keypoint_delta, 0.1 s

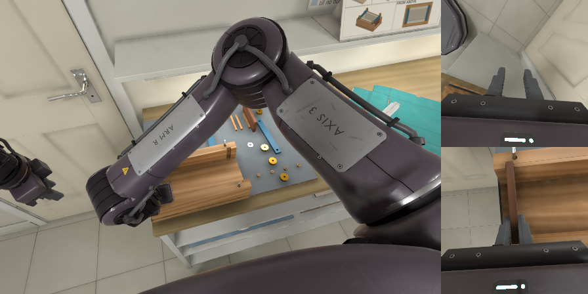R -184 578 256, -13 86 49, 97 0 26, 11. L -427 511 233, -5 98 17, -72 -15 68, 32. Base. Head -16 54. Camera 660, 0 81 59, 100 0 0

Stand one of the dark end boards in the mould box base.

R500507499510501503488501497 L500500500
